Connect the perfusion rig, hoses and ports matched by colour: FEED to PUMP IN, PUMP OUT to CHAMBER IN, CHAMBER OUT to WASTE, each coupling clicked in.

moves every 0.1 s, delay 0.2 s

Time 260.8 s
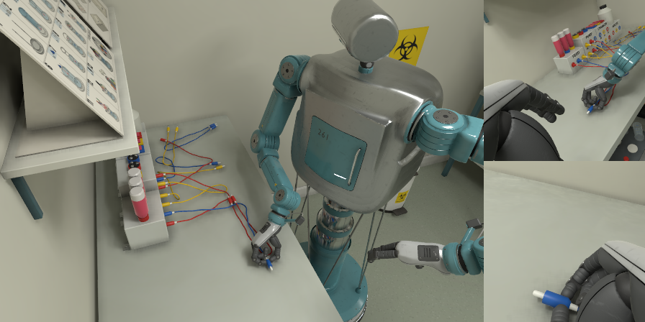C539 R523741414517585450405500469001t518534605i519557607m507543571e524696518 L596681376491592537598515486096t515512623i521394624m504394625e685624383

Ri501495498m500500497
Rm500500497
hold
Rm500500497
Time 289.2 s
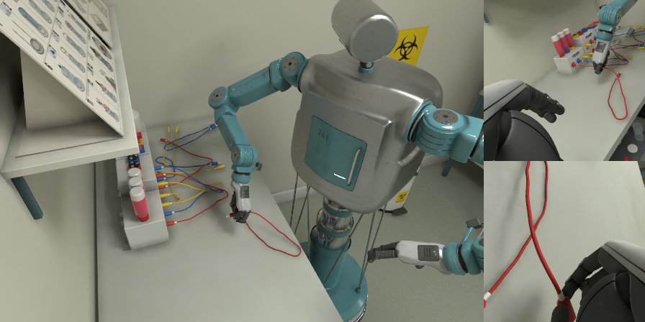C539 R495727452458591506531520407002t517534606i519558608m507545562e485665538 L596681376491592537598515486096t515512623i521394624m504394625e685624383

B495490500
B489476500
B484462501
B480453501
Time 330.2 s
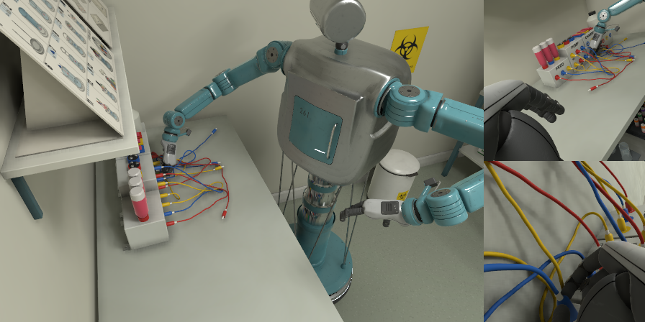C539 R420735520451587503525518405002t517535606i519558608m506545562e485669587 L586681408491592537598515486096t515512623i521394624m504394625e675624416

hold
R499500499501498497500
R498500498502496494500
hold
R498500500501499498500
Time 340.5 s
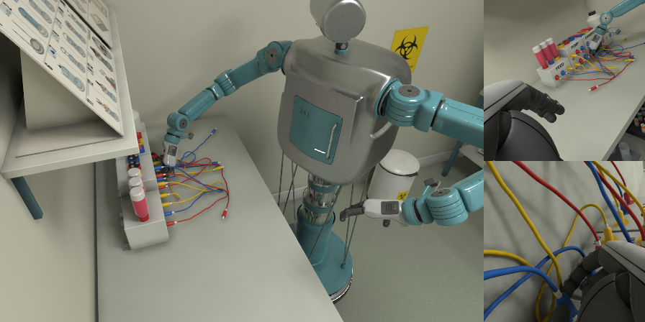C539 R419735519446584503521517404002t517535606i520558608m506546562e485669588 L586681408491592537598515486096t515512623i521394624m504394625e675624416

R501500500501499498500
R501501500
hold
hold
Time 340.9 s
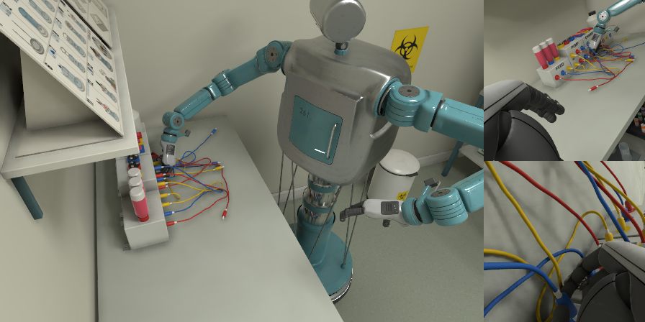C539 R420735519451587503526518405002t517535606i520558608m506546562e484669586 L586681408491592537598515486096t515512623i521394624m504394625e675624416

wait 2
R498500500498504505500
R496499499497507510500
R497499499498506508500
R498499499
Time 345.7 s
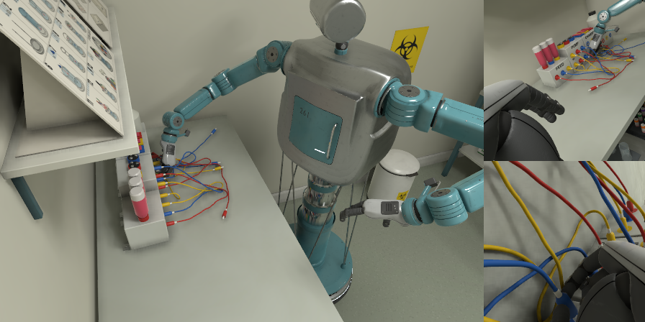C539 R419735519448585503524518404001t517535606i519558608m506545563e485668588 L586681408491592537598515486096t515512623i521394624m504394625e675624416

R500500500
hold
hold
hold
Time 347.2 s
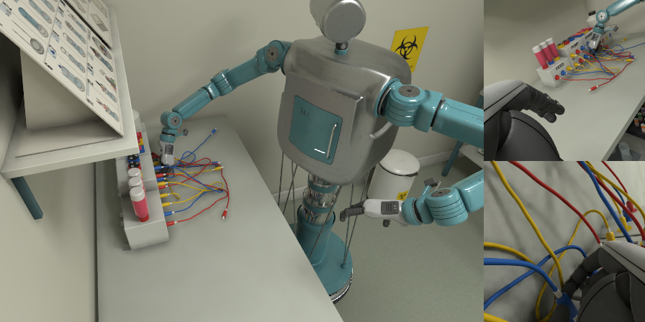C539 R418735519451587502528518406001t517535606i519558608m506545563e483668585 L586681408491592537598515486096t515512623i521394624m504394625e675624416

R497501499500501501500
R496500498
R495499498
R493499498t502511495i502488494
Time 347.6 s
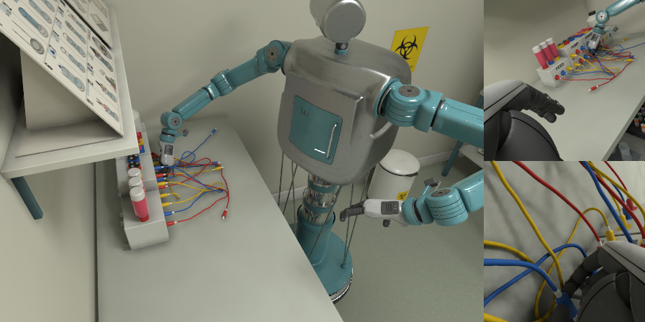C539 R418736519450587503527518405001t517535606i519558608m506545563e483668585 L586681408491592537598515486096t515512623i521394624m504394625e675624416

R493499499t501513493i502487492
Rt501515492i502485491
Rt501517491i501484490
Rt501518490i503482489
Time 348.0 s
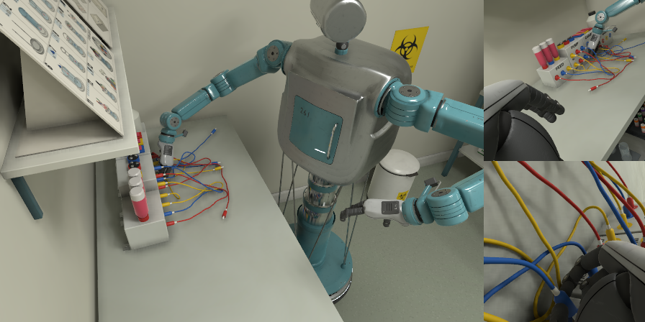C539 R417736519450587503527518405001t519535605i521557608m506545563e483669584 L586681408491592537598515486096t515512623i521394624m504394625e675624416

Rt501519489i504482488
hold
R496498500
R499498501
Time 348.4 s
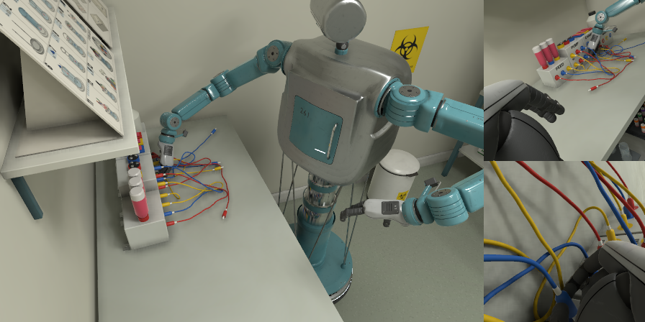C539 R417736518450587503527519406000t519536605i519557607m506545563e483669584 L586681408491592537598515486096t515512623i521394624m504394625e675624416

R502499502
R505500503
R506500502t502515492i503485491
Rt501511495i502488494m500501499
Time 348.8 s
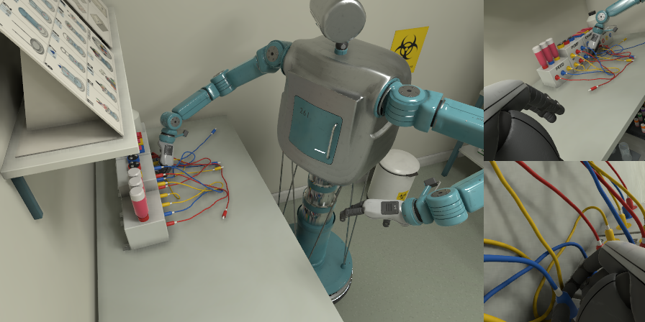C539 R418736519450586503527518405000t518536605i519557608m506545563e483668586 L586681408491592537598515486096t515512623i521394624m504394625e675624416

Rt501509497i502491496
hold
Ri502490495
hold
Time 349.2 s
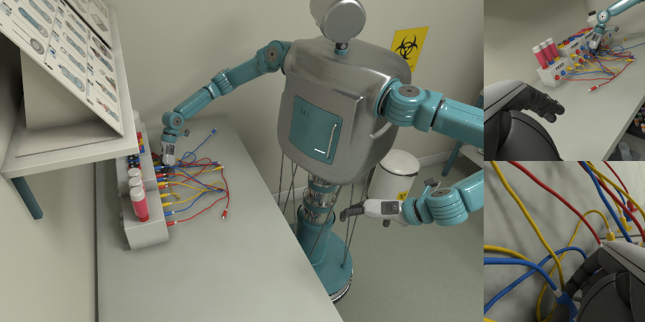C539 R419735519450587503526518405002t517535606i519558609m506546562e483668586 L586681408491592537598515486096t515512623i521394624m504394625e675624416

hold
hold
Re505507498
Re510515494
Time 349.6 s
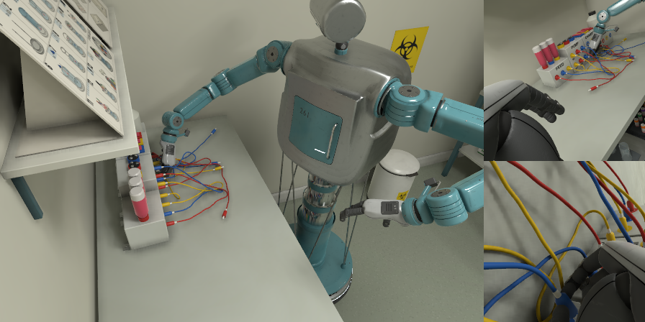C539 R419735519450587503526518405002t517535606i519558609m506546562e483668586 L586681408491592537598515486096t515512623i521394624m504394625e675624416

Re513520492
Re514521490
Re514520487
Re514519485
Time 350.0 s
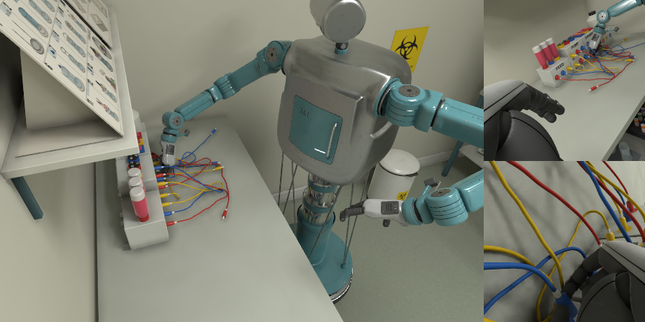C539 R419735519450587503527518405002t517535606i519558609m506546562e487673584 L586681408491592537598515486096t515512623i521394624m504394625e675624416

Re512517486
hold
hold
hold
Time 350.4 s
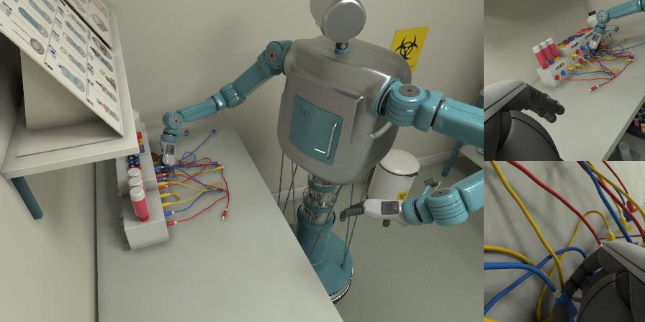C539 R419736519450587503526518405002t517535606i519558609m506546562e493682578 L586681408491592537598515486096t515512623i521394624m504394625e675624416

R501500500
R505499502499501500500
R511497505499503499500
R519492515499507498500
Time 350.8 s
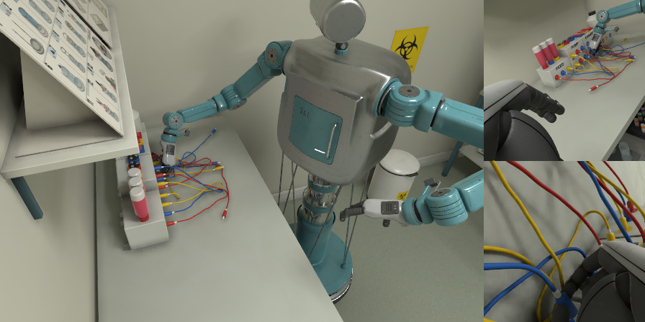C539 R420735520450587503526518405002t517535606i519558609m506546562e493682579 L586681408491592537598515486096t515512623i521394624m504394625e675624416

R525488527498511498500e526501531
R526485541497515497500e533499538
R523483551496518496500t502512494i502488493m500499501e536495540
R515487558496519496500t502514493i502486492e535493536
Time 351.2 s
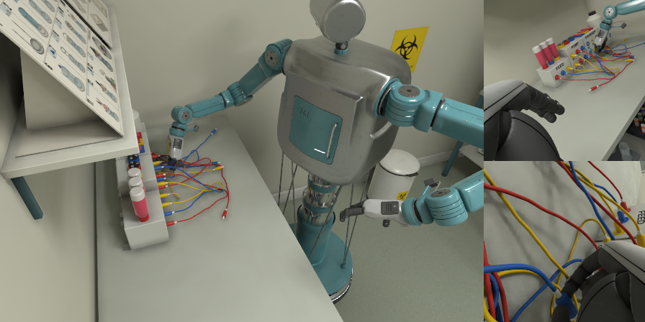C539 R429731530454588507512514402002t517535606i519558609m506546562e503682591 L586681408491592537598515486096t515512623i521394624m504394625e675624416

R506492562495519497500t503516491i503485490e532492528
R499499565495519497500t503517490i503483489e528494520
R496505565496519497500t503519489i502482487
R498515562496519498500t503519489i504481487
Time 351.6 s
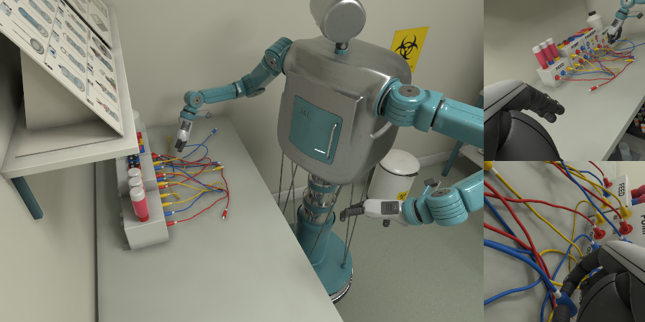C539 R433727556461591513485507401001t517536606i518557608m506545563e517679604 L586681408491592537598515486096t515512623i521394624m504394625e675624416

R500522557495518498500
R503529545496517498500
R503530531497515499500t503516492i503484490
R502525516498510500500
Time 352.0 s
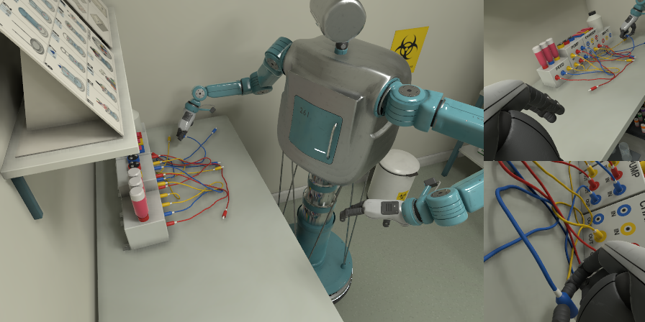C539 R433736580468593515461502408000t517536606i519557608m506545563e524680606 L586681408491592537598515486096t515512623i521394624m504394625e675624416

R501517506499505500500t502512494i502488492m500501499
R501508500t502509496i502490494
hold
Rt502510495i500489494
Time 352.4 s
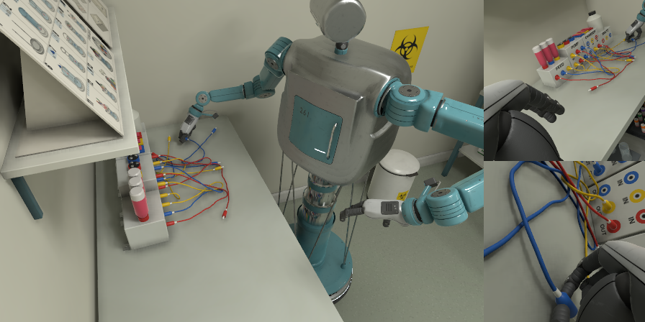C539 R433743584470594516452500412001t517535606i521557608m506546562e526682603 L586681408491592537598515486096t515512623i521394624m504394625e675624416

Rt501509496i500490495m500499501
hold
Rt501508496i501491495
R499501500t500503499i501496498m500501500
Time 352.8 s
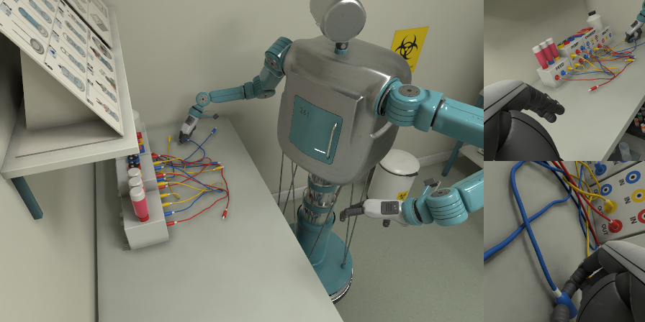C539 R434743584470594517452500412001t517535606i518558609m506545562e526682603 L586681408491592537598515486096t515512623i521394624m504394625e675624416

Rt500499500i501500500m500501499
R500501501i500501500
Rt500499499i500502500
R500501500t500498500i500502500
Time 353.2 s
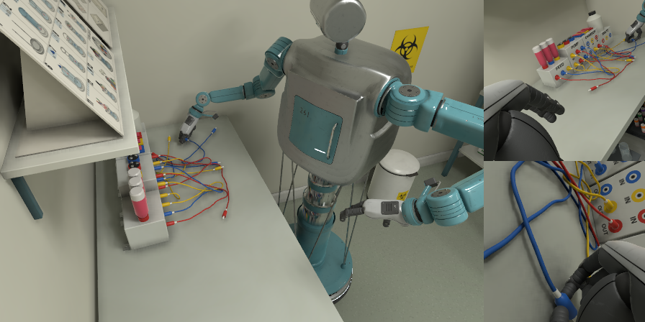C539 R433743584470594517452500412004t517533607i519559609m506546562e526682603 L586681408491592537598515486096t515512623i521394624m504394625e675624416

R500500500t500495501i500506500m500499501
R498495500t500493501i499508500m500498506
R496488502t500495500i499508500m500498508
R495485503t500500499i499503499m500499508
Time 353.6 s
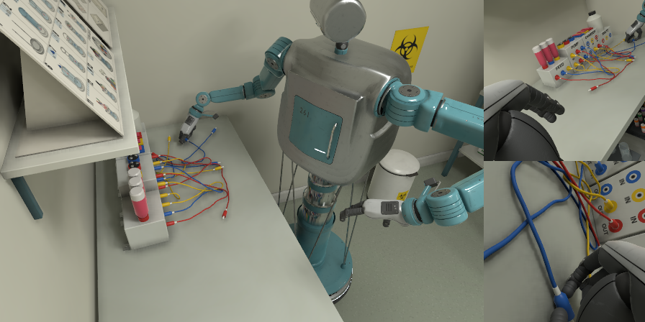C539 R433743584470594516452500412011t517529607i518564608m506545564e526682603 L586681408491592537598515486096t515512623i521394624m504394625e675624416

R495485503i500499499m500500506
R496489502m500500504
Rm500500503
hold
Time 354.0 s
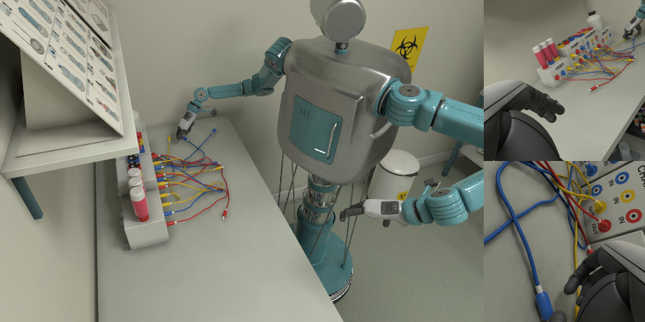C539 R431737585470594517452500412012t517528606i518566607m506543573e525680605 L586681408491592537598515486096t515512623i521394624m504394625e675624416

hold
R500494500
R501487500
R502477501
R502469501
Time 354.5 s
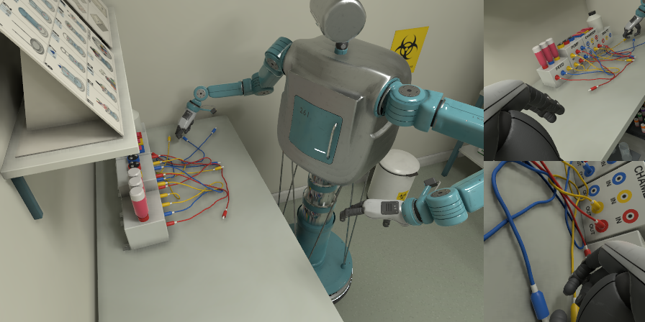C539 R431735585470594517452500412011t517529606i518566607m506543574e525679606 L586681408491592537598515486096t515512623i521394624m504394625e675624416

R502464501
R503465501
R502473501e501495505
R501483500
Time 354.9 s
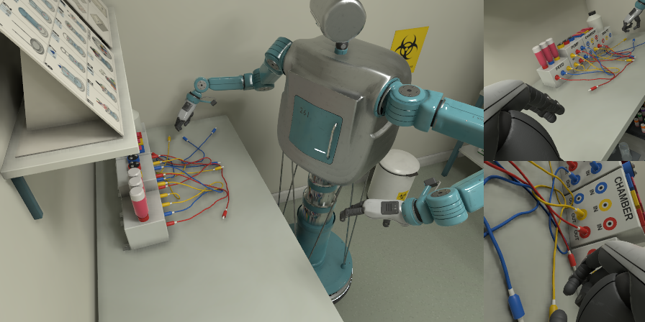C539 R432724586470594517452500412011t517529606i518566607m506543574e526676610 L586681408491592537598515486096t515512623i521394624m504394625e675624416

R500492500
hold
hold
R500500500
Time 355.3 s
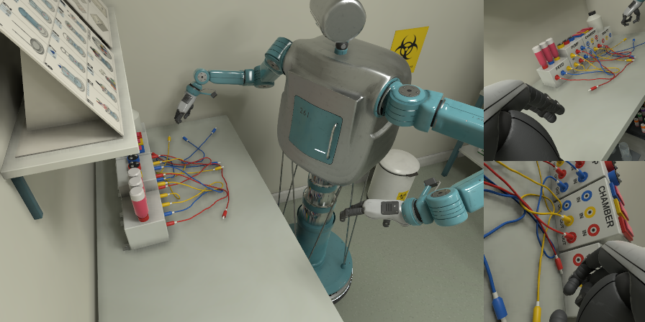C539 R433716586470594517452500412011t517529606i518566607m506543574e526674611 L586681408491592537598515486096t515512623i521394624m504394625e675624416

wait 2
R500499500e500508493
R499499500e499516485
R499499500e498519481
Re499513486
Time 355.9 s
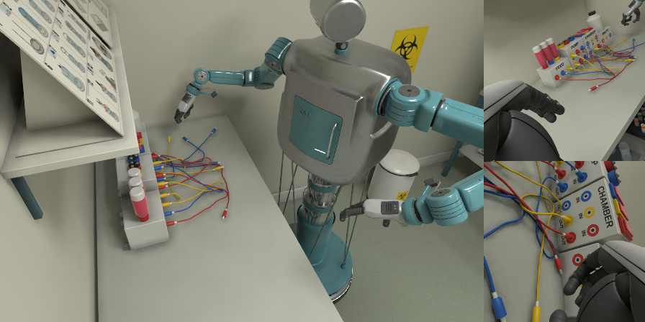C539 R433715586470594516452500412011t517529606i518566607m506543574e526677608 L586681408491592537598515486096t515512623i521394624m504394625e675624416

hold
hold
B500501500
B503507500
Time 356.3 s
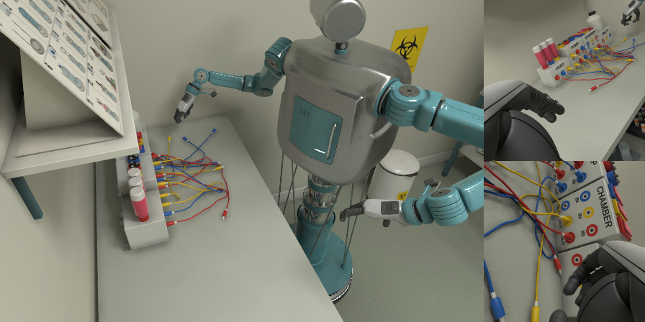C539 R433715586470594516452500412011t517529606i518566607m506543574e526681605 L586681408491592537598515486096t515512623i521394624m504394625e675624416

B509520501
B514534501
R501498496 B517542501
B517541501
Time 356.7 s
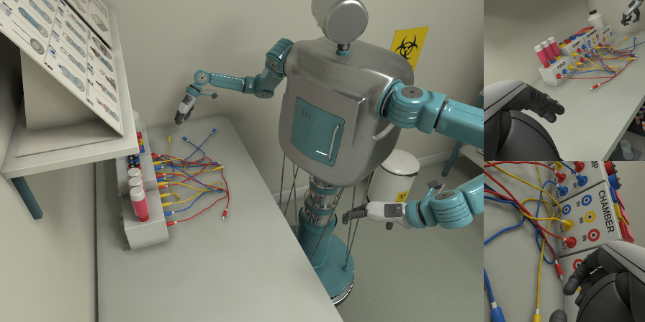C539 R434716581470594516452500412011t517529606i518566607m506543574e527681601 L588680403491593537598515486096t515512623i521394624m504394625e676624412

B514532501
B508518501
hold
hold
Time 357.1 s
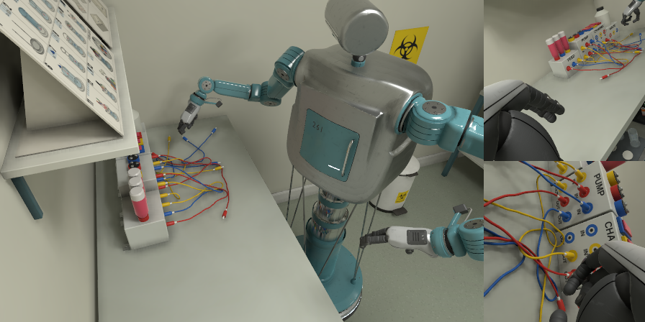C539 R440715563469594517452500412011t517529606i518566607m506543574e533681584 L594681385491592537598515487096t515512623i521394624m504394625e683624395

hold
hold
hold
hold
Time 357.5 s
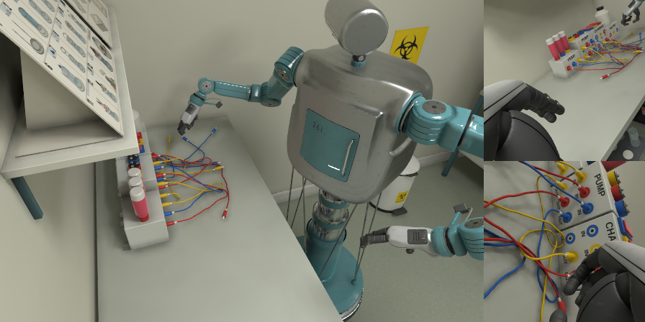C539 R440715563470594516452500412011t517529606i518566607m506543574e533681582 L594681386491592537598515487096t515512623i521394624m504394625e683624394

hold
R500501501499506499500
R500502502498513497500
R500503504496523495500
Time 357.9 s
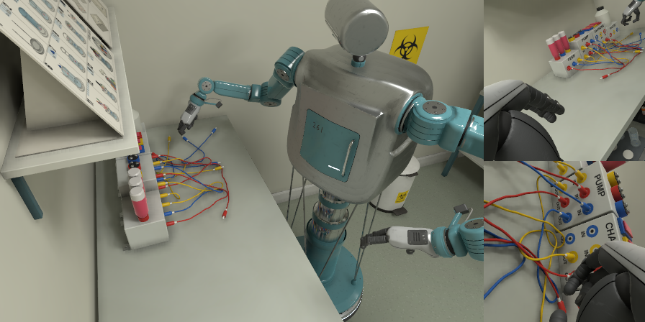C539 R440716563471594517450500414011t517529606i518566607m506543574e533681582 L594681386491592537598515487096t515512623i521394624m504394625e683624394

R499504506495531494500
R499505507493537494500
R500506508492539495500e501518475
R500506508491540496500
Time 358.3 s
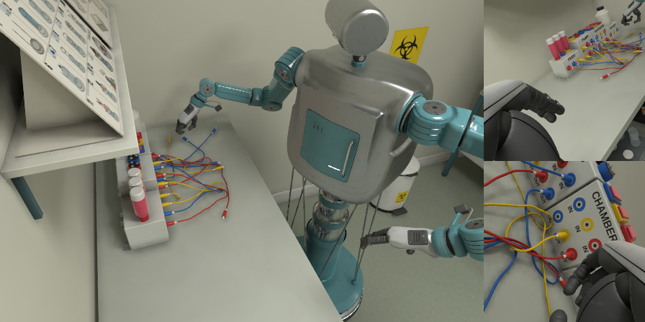C539 R440717565486597519419500441011t517529606i518566607m506543574e534685577 L594681386491592537598515487096t515512623i521394624m504394625e683624394

R500506508490540497500
R500506508490540498500
R501506508490540500500
R501506507490540501500
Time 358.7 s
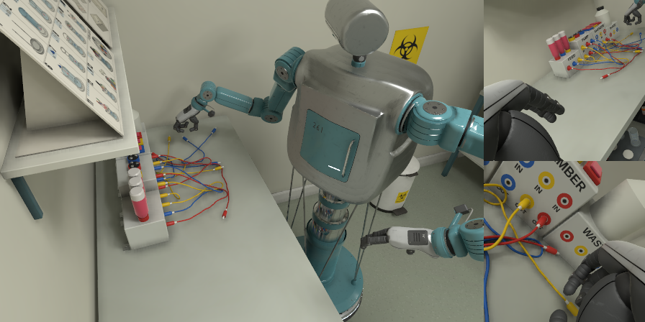C539 R441720568499600508400500495011t517529606i518566607m506543574e534692565 L594681386491592537598515487096t515512623i521394624m504394625e683624394

R501506507490540503500
R500506507491540504500
R500506506492540505500
R500507505493540507500
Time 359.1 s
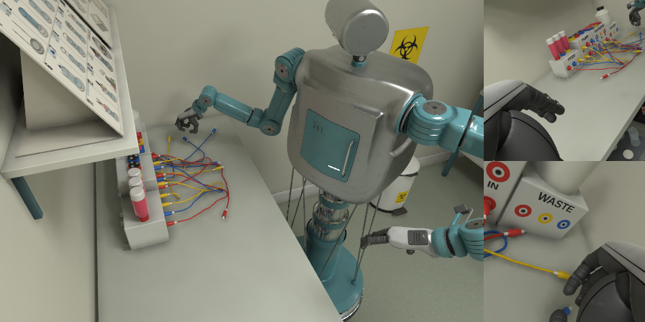C539 R441723571497600494414500551011t517529606i518566607m506543574e532697550 L594681386491592537598515487096t515512623i521394624m504394625e683624394

R501507506494540508500
R501507506495540509500
R500507505496540509500
R499507505498540510500
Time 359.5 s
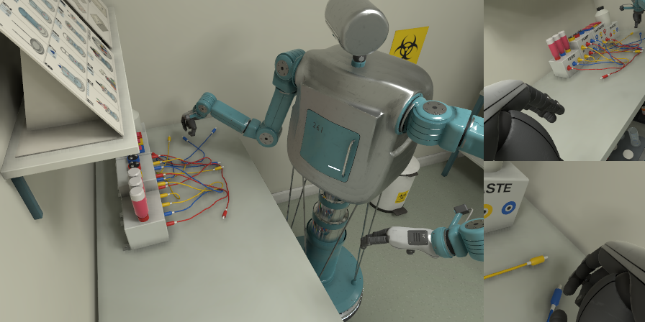C539 R441725573481598490456500590011t517529606i518566607m506543574e528699533 L594681386491592537598515487096t515512623i521394624m504394625e683624394

R499507505500540510500
R500508505501540510500
R499507505502540510500e478488481
R499508505504540510500e475487488
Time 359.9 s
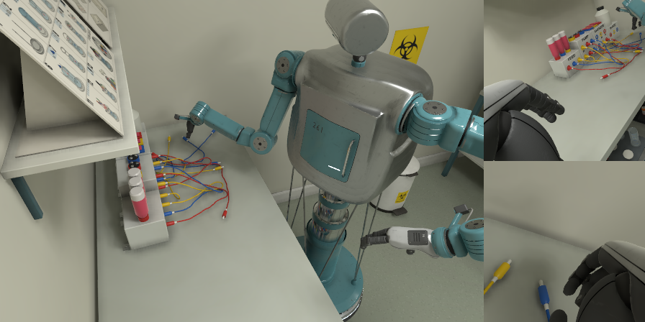C539 R440728576465593504512500599011t517529606i518566607m506543574e520695519 L594681386491592537598515487096t515512623i521394624m504394625e683624394

R498509506505540509500e471486495
R497514506505536508500e469485502
R496517506505530506500
R497517505504519504500
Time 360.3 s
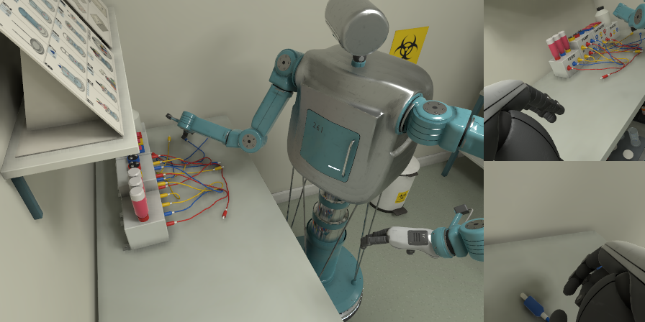C539 R439732578462588527558500581011t517529606i518566607m506543574e512691516 L594681386491592537598515487096t515512623i521394624m504394625e683624394

R498513503502510502500
R499508501
hold
hold
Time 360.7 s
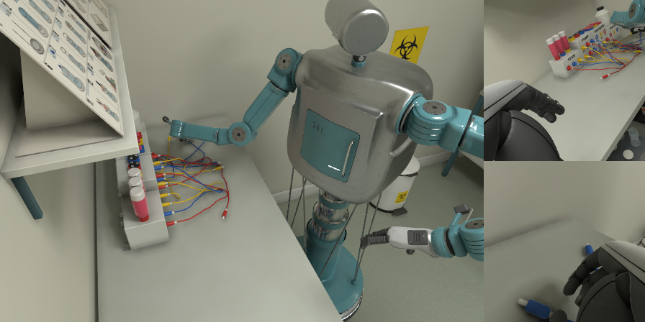C539 R438738580466585540576500565011t517529606i518566607m506543574e502686520 L594681386491592537598515487096t515512623i521394624m504394625e683624394

hold
hold
hold
R500500501
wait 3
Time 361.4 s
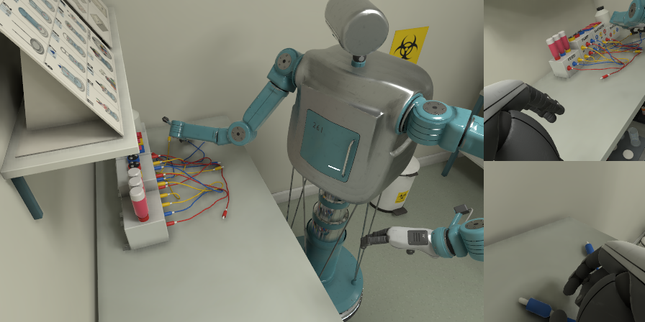C539 R438738581466585540576500565011t517529606i518566607m506543574e502686520 L594681386491592537598515487096t515512623i521394624m504394625e683624394

R496505502500501500500
R493511504500502500500
R492513506500502500500
R493512507
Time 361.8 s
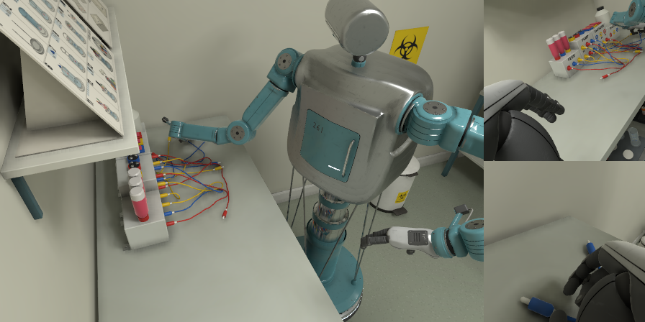C539 R437739581466585540577500564011t517529606i518566607m506543574e502686520 L594681386491592537598515487096t515512623i521394624m504394625e683624394

R495509506
R497506504
hold
hold
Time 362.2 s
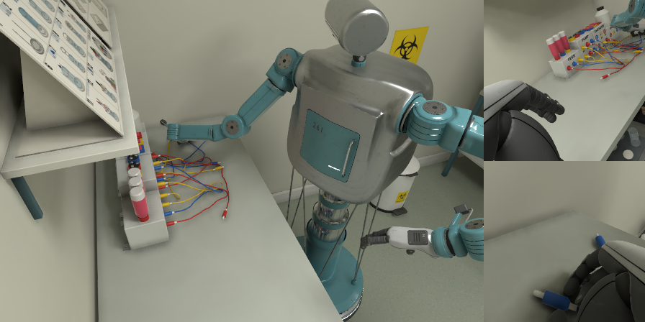C539 R435744584467585541578500563011t517529606i518566607m506543574e496683527 L594681386491592537598515487096t515512623i521394624m504394625e683624394

hold
R500501500500499500500i500499500
R500501501500498500500t500504500i500495500
hold
Ri500495500
